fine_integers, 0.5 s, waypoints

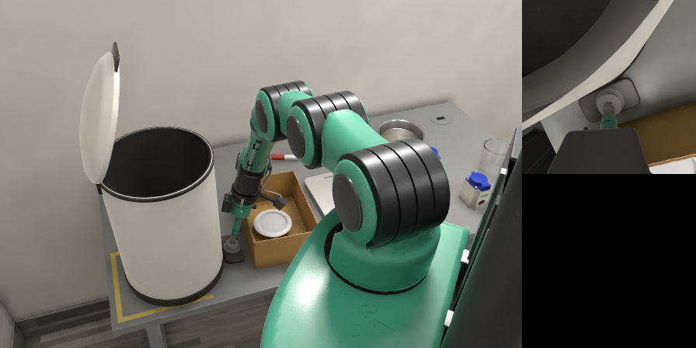R 470 -281 8, 16 20 -97, 43 -90 -11, 40. Camera -5 438 982, 36 -68 -64, -89 -46 -1
47015,-28134,820,-28963,-6336,-2962,4000

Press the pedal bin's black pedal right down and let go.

46389,-28607,7430,-28921,-6358,-2919,4000
